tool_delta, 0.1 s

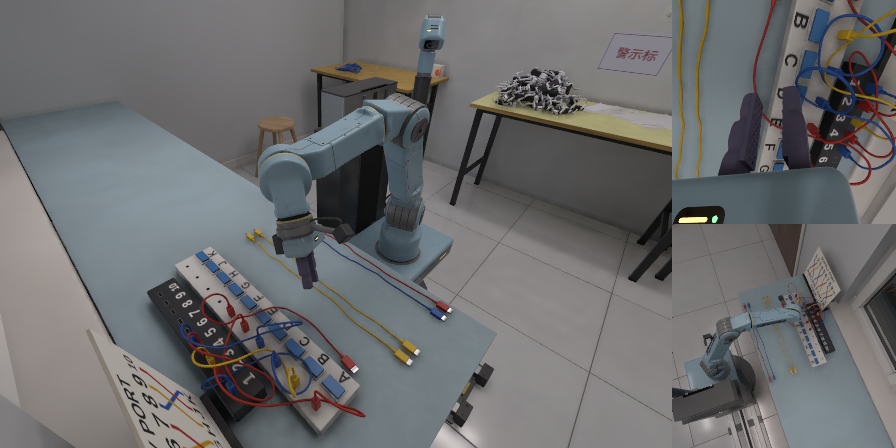R -44 415 377, 20 88 -42, -27 -36 -89, 19. Base. Camera 555, 1 60 80, 100 -2 0

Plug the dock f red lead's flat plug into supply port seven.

R515514511500511515500 B500500500
